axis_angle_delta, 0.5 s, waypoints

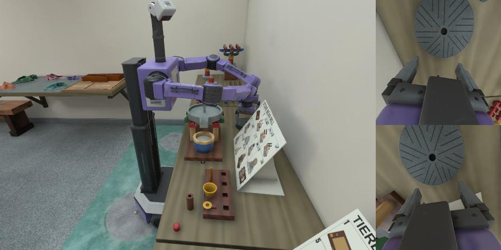R 575 -42 843, 1 3 -100, 95 -30 0, 94. L 618 98 855, -1 -3 -100, -96 29 0, 94. Base. Camera 374 -1166 1434, -13 87 -47, 99 12 -4

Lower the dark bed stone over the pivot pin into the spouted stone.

right position: 0.0 0.0 0.0
left position: 0.1 0.0 -1.2; rotation: -0.04 -0.01 -1.00 0.9
